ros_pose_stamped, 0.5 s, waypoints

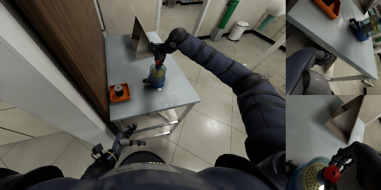R 631 -128 169, 1 -2 -100, 97 23 0, 29, tips 14 25 124, 21 69 125, 4 70 125, -13 64 122, -28 67 109. L 260 9 55, 28 -95 -17, -84 -33 43, 96, tips 15 12 123, 21 -106 124, 4 -106 125, -13 -107 122, -28 -104 102. Camera 121 -4 573, 57 -3 -82, -6 -100 0
right_pose: {position: {x: 0.6306, y: -0.1277, z: 0.1690}, orientation: {x: 0.619, y: 0.786, z: -0.004, w: 0.008}}
right_gripper: {position: 0.0290}
right_thumb: {thumb_x: 0.0138, thumb_y: 0.0252, thumb_z: 0.1237}
right_index: {index_x: 0.0213, index_y: 0.0688, index_z: 0.1251}
right_middle: {middle_x: 0.0038, middle_y: 0.0695, middle_z: 0.1249}
right_ring: {ring_x: -0.0127, ring_y: 0.0644, ring_z: 0.1218}
right_little: {little_x: -0.0279, little_y: 0.0666, little_z: 0.1093}
left_pose: {position: {x: 0.2598, y: 0.0093, z: 0.0552}, orientation: {x: 0.700, y: -0.309, z: 0.415, w: 0.492}}
left_gripper: {position: 0.0960}
left_thumb: {thumb_x: 0.0150, thumb_y: 0.0120, thumb_z: 0.1231}
left_index: {index_x: 0.0211, index_y: -0.1056, index_z: 0.1242}
left_middle: {middle_x: 0.0040, middle_y: -0.1062, middle_z: 0.1253}
left_ring: {ring_x: -0.0126, ring_y: -0.1069, ring_z: 0.1215}
left_little: {little_x: -0.0281, little_y: -0.1044, little_z: 0.1022}

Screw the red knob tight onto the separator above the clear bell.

right_pose: {position: {x: 0.6342, y: -0.1273, z: 0.1693}, orientation: {x: 0.914, y: 0.406, z: -0.008, w: 0.006}}
right_gripper: {position: 0.0143}
right_thumb: {thumb_x: 0.0200, thumb_y: 0.0492, thumb_z: 0.1163}
right_index: {index_x: 0.0204, index_y: 0.0537, index_z: 0.1212}
right_middle: {middle_x: 0.0046, middle_y: 0.0595, middle_z: 0.1230}
right_ring: {ring_x: -0.0127, ring_y: 0.0627, ring_z: 0.1218}
right_little: {little_x: -0.0279, little_y: 0.0656, little_z: 0.1093}
left_pose: {position: {x: 0.2600, y: 0.0098, z: 0.0551}, orientation: {x: 0.700, y: -0.308, z: 0.415, w: 0.492}}
